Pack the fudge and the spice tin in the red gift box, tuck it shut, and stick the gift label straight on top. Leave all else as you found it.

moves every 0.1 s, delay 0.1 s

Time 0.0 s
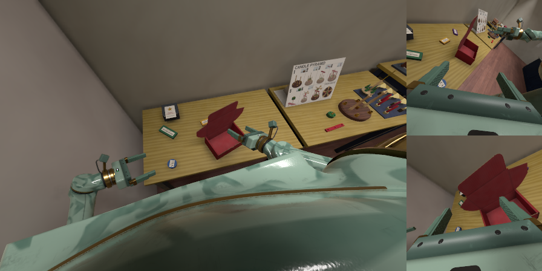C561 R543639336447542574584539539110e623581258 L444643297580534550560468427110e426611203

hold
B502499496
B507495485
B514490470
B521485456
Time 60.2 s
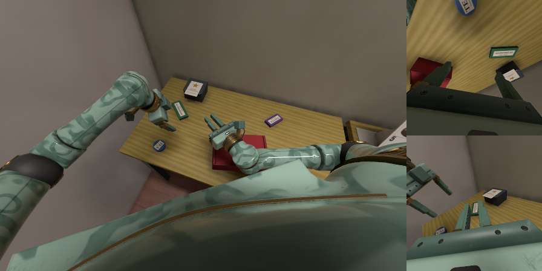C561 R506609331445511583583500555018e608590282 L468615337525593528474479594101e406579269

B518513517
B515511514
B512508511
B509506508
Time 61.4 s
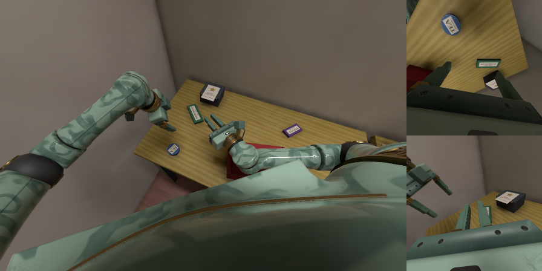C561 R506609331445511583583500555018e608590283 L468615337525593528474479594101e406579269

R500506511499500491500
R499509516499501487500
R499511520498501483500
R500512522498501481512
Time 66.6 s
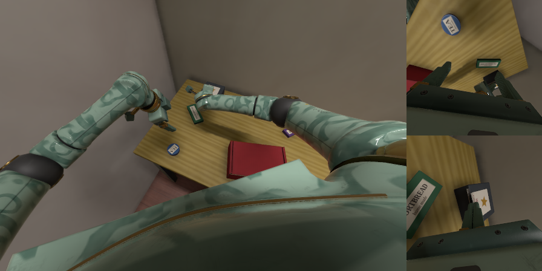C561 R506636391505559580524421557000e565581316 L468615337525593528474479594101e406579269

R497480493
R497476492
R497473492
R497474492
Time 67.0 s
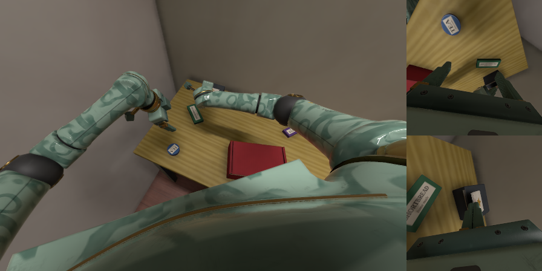C561 R505628389504559580524421557000e568580316 L468615337525593528474479594101e406579269

R497478493
R498484495
R499490497
R499495499
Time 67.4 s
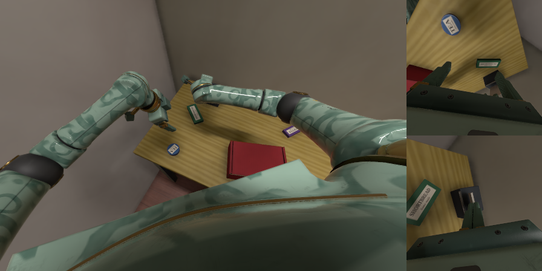C561 R504619386504559580524421557000e569578317 L468615337525593528474479594101e406579269

hold
hold
hold
B498499498
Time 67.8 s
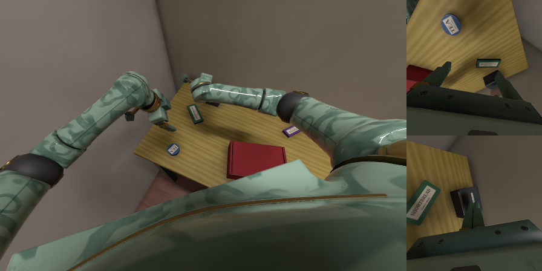C561 R503617386505559580524421557000e569578317 L468615337525593528474479594101e406579269

B493496494
B485492488
B477488481
B470484475
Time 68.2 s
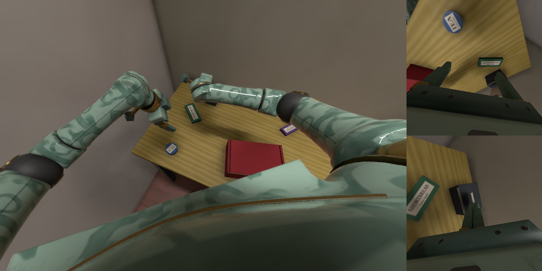C561 R504618385505559580524421557000e570578317 L469615337525593528474479594101e407579269

B465481470
B460478465
B455476462
B452475460
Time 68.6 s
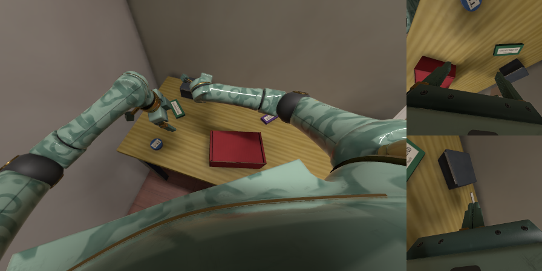C561 R504618385505559580524421557000e569578317 L468615337525593528474479594101e407579269

B450474458
B450474458
R500500500 B451475459
B454476461
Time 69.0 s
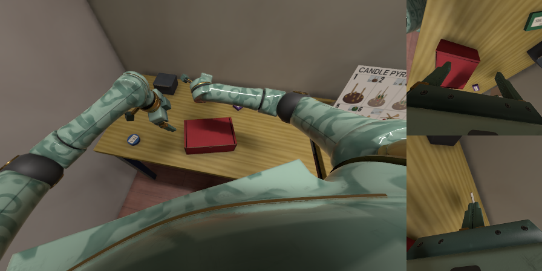C561 R503618385505559580524421557000e569578317 L468615337525593528474479594101e406579269

B458478464
B463481468
B469483473
B476486479
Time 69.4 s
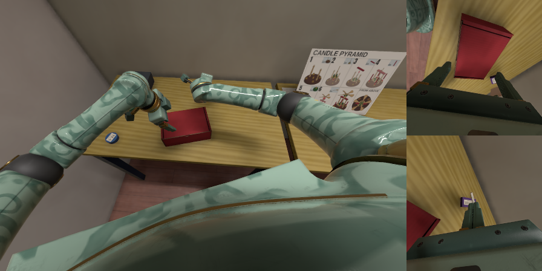C561 R503618386504559580524421557000e569578318 L468615337525593528474479594101e406579269

B483490486
B490495492
hold
hold
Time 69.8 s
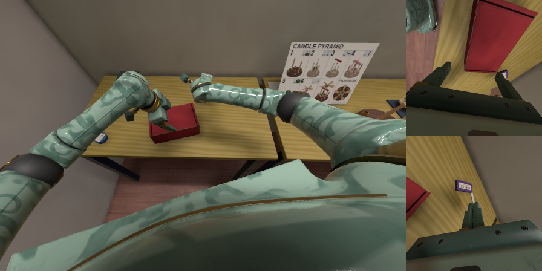C561 R503618386504559580524421557000e569578318 L468615337525593528474479594101e406579270

hold
hold
hold
hold
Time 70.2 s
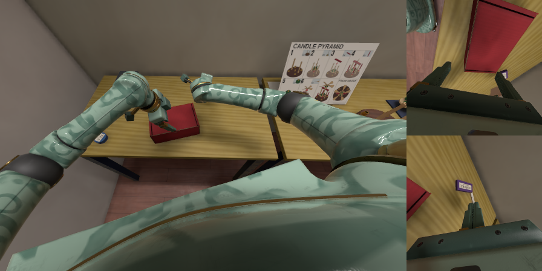C561 R504618386505559580524421557000e569578317 L468615337525593528474479594101e406579269

hold
hold
hold
R496499496501498500500 L497501502500499498500
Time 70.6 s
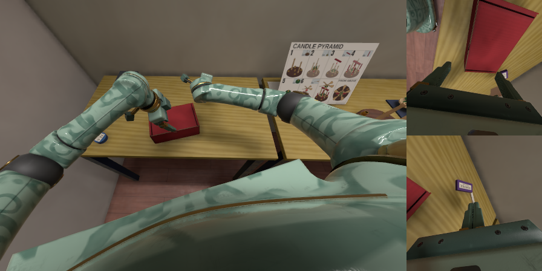C561 R504618386505559580524421557000e569578317 L468615337525593528474479594101e406579269

R491499492501496500500 L492503506500497496500
R483500485502492500500 L484505512500494493500
R475500478503488500500 L478507518500491490460
R468499472504485499500 L473510522500490488460
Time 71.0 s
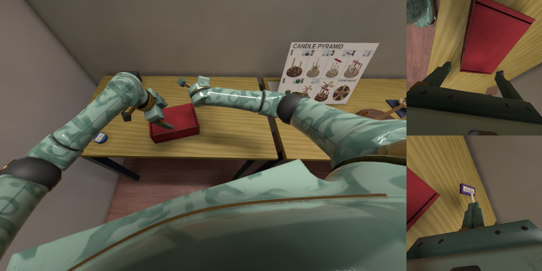C561 R498618381497557582519420557000e569579317 L463617341531591529466482592100e405580267

R463499468505483500500 L469510525501488486460
R462500466505483500500 L467511527501487485460
R462500465505483500500 L468511527501488485460
R461499465505482500500 L471510524501489487478
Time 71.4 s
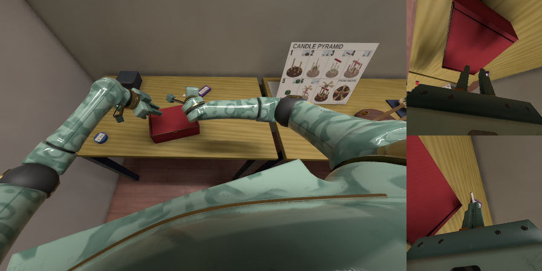C561 R482617367477552583505416554000e567580316 L450622352544583536447491585012e403582264

R462500466504482500500 L474508521501490489500
R466500469504484500500 L481505515501493492500
R472499473503487500500 L489503509501495495500
R480499480502490500500
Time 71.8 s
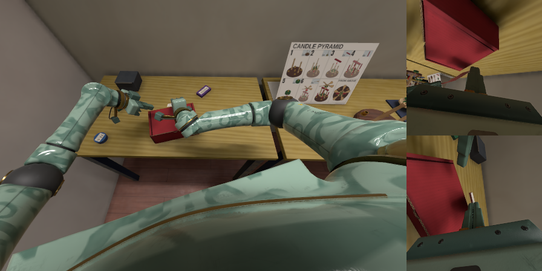C561 R467618352457546577492413548000e563581316 L440625360551575542437499577000e405583264

R489499489502494500500 L499500501500499499500
R495500495501497500500
hold
hold
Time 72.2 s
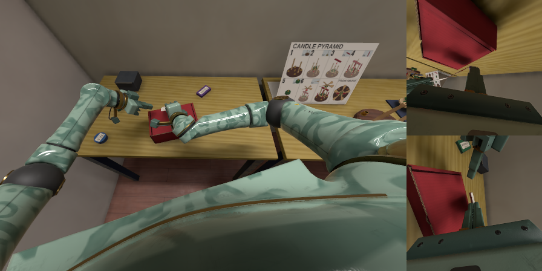C561 R462618348451545575488412545000e560581316 L439626361551574543435500576000e405583264

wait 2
R501503499 L504500500
R501507498 L509501501
R501513497 L517503503
R502517495 L523505505
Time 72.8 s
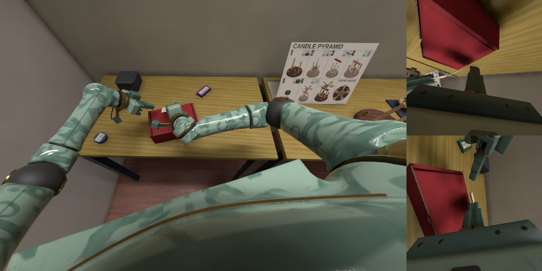C561 R462620348451545575488412545000e560582315 L442626361551574543435500576000e406583265

R503518493 L529507506
R503518490 L532508506
R503516490 L532508506
R503515492 L529509505
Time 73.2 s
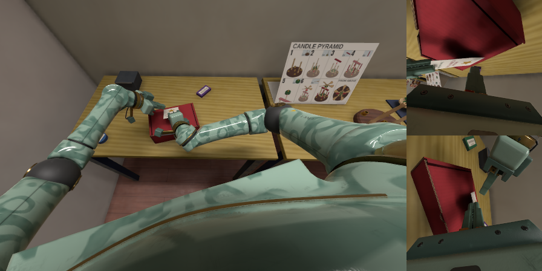C561 R463628344451545575488412545000e560585313 L455629364551574543436500577000e413585268

R502515494 L522511504
R501513496 L512514502
R501509497 L505514500
R500505498 L501513500
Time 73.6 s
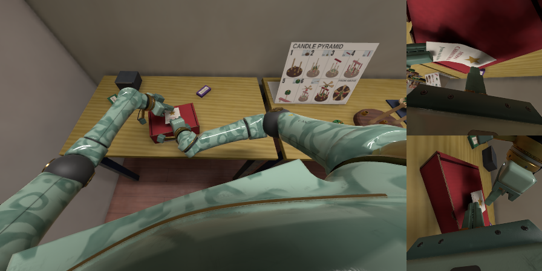C561 R464634342451545575488412545000e560588310 L463635366551574543436500577000e420586271

R500502498 L500509500
L500505499
hold
hold
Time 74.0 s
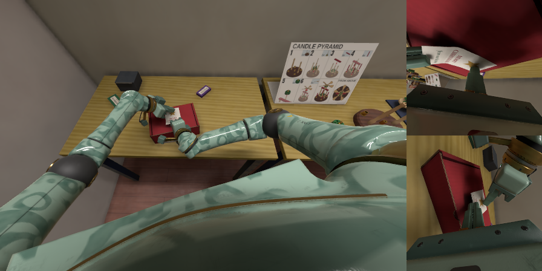C561 R464635342451545575488411545000e560589310 L463637366552574544436500577000e422587271

R500499499499499500514
R500497499 L500504500
R502496497500500500500
R504497495
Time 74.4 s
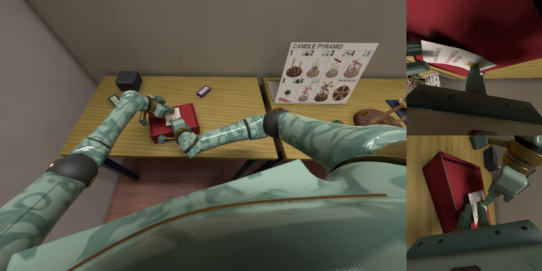C561 R464634342451545574488412545014e560588311 L463637366552574544436500577000e422587271

R507497491
R512495488 L500503499
R519491488 L500498499
R527488490 L500493497
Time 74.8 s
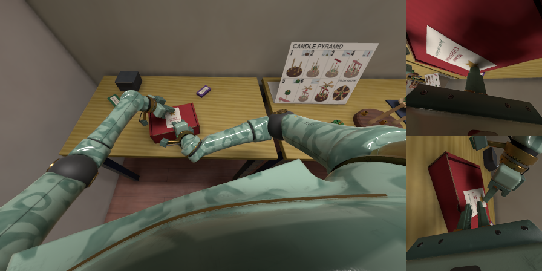C561 R469632337451545574488412545014e564589309 L463637366552574543436500577000e422587271

R534484493 L502490491
R538482496501500500536 L505491482
R540481497 L506497478
R540481498 L506504479
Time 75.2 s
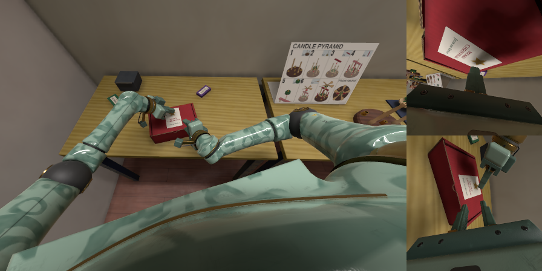C561 R484625334451545574488412545044e578586309 L464634361551574543435500576000e418588268

R536483498 L504508488
R532485498 L501510496
R522489499 L500508499
R513494500 L500504500
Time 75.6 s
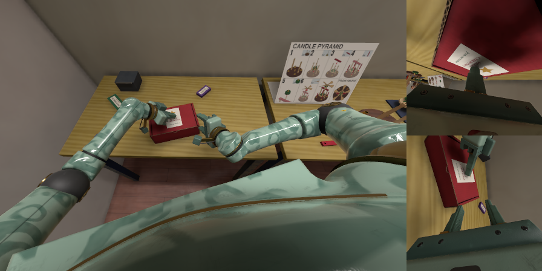C561 R499618333451545574488412545050e594579308 L466638357551574543435500576000e416591263

R506498500
hold
L499497500
L500492498
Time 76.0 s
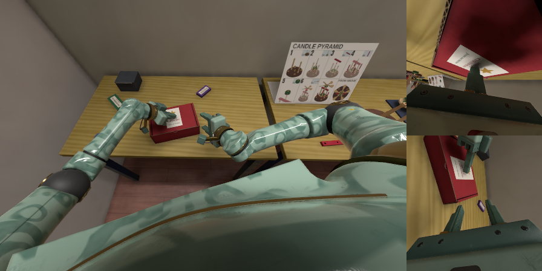C561 R501617333451545575488412545050e597577307 L466638357551574543436500576000e416592263

L503489491
R500499499 L505492482
L506498479
L506504480
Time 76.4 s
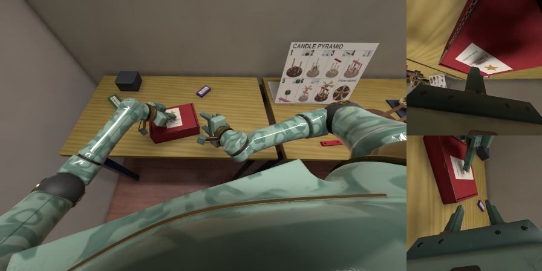C561 R501617333451545575488412545050e597577307 L467634352551574544435499576000e413592260

L503508488
L501510495
L500508499
L500504500
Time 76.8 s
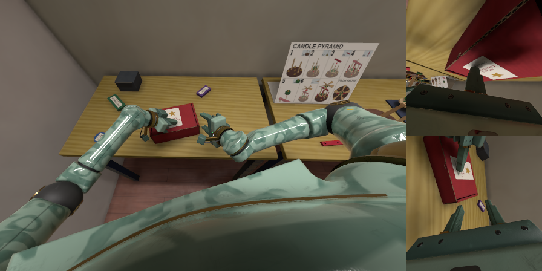C561 R501617333451545575488412545050e597577307 L468638347551574544435500576000e412595256

L500502500
hold
L500497500
L499491499
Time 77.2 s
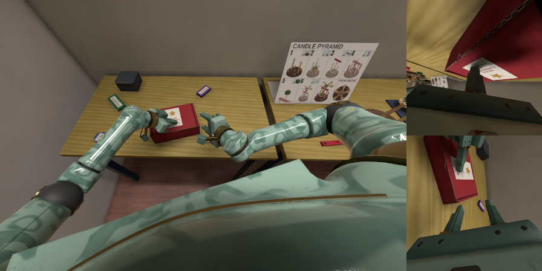C561 R501617333451545575488412545050e597577307 L468638347551574544435500576000e412595256

L494482498
L485477496
L474476493
L466477491500501500540
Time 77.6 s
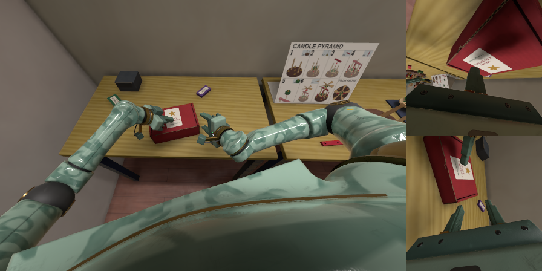C561 R501617333451545575488412545050e597577307 L463630346551574544435500576000e408593255

L462479489499501500540
L463479489499500500534
L466480490
L471483492
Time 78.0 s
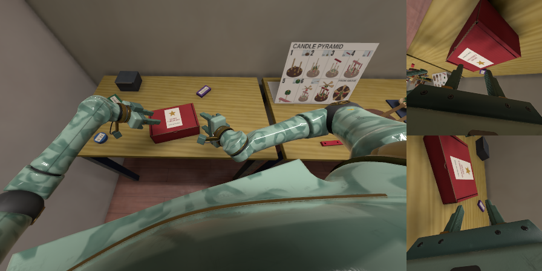C561 R501617333451545575488412545050e597577307 L447621342551574543435500576049e396587250

L479488495
L488493497
L495497498
hold
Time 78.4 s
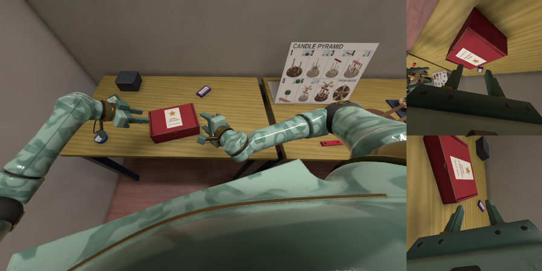C561 R501617333451545575488412545050e598577307 L439616340551574543435500576049e390583246

L500500500
hold
hold
hold
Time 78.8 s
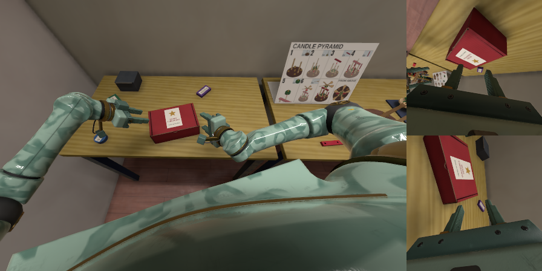C561 R501617333451545575488412545050e597577307 L439616340551574543435500576049e390583246

hold
hold
hold
hold
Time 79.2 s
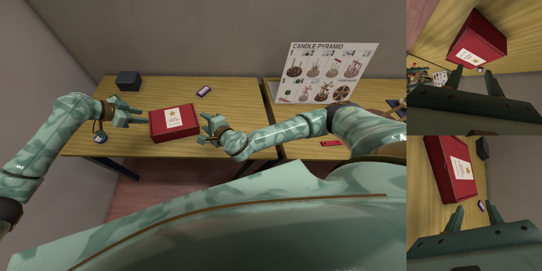C561 R501617333451545575488412545050e597577307 L439616340551574543435500576049e390583246

done
